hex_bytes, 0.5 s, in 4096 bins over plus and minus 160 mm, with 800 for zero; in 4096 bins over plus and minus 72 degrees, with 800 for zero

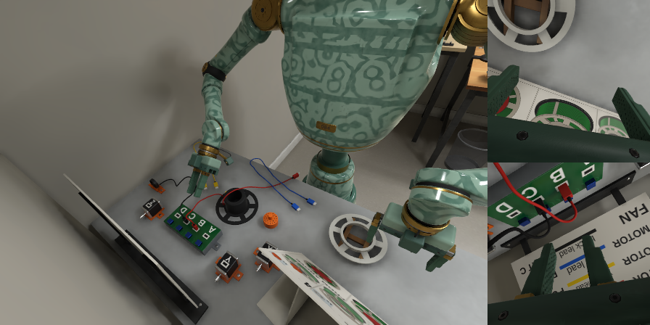R -234 553 472, -40 59 -70, 72 -26 -64, 32. L 284 546 241, 0 100 0, 80 0 -60, 110. Base. Camera 697, -9 68 72, 99 13 0

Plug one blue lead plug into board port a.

909C7574D700928B18B61800800800800800800000800800800
